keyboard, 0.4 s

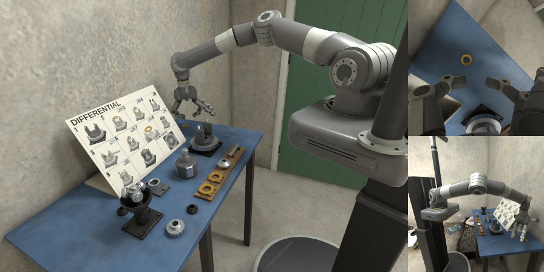R -107 453 1059, 4 99 10, 98 -6 17, 37, tips 0 -31 158, 30 125 157, 0 29 160, -30 123 159. Base. Camera 520, -3 47 88, 100 7 0

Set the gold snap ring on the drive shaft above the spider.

> a25 f31 w23 k5 e1 l1 ring 0 0 -1
